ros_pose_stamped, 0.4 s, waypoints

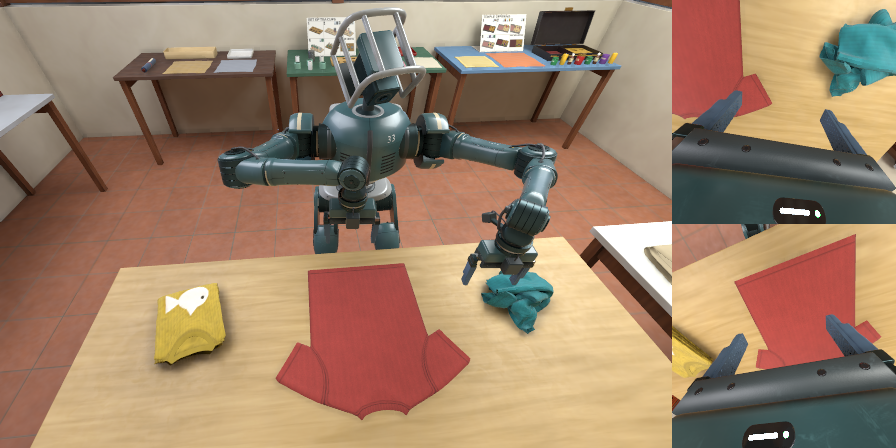R 412 -66 238, 0 0 -100, 0 100 0, 110. L 535 272 218, 0 0 -100, 0 100 0, 110. Base. Camera 981 -115 842, -72 1 -70, 1 100 1
right_pose: {position: {x: 0.4119, y: -0.0661, z: 0.2380}, orientation: {x: 0.000, y: -1.000, z: 0.000, w: 0.001}}
right_gripper: {position: 0.1100}
left_pose: {position: {x: 0.5350, y: 0.2719, z: 0.2185}, orientation: {x: 0.001, y: -1.000, z: 0.000, w: 0.001}}
left_gripper: {position: 0.1100}
base: {forward: 0.0000, left: 0.0000, turn_left: 0.000}

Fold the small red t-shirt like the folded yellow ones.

right_pose: {position: {x: 0.4114, y: -0.0657, z: 0.2383}, orientation: {x: 0.000, y: -1.000, z: 0.000, w: 0.000}}
left_pose: {position: {x: 0.5345, y: 0.2723, z: 0.2187}, orientation: {x: 0.001, y: -1.000, z: 0.000, w: 0.000}}
base: {forward: 0.0687, left: -0.0393, turn_left: 0.070}
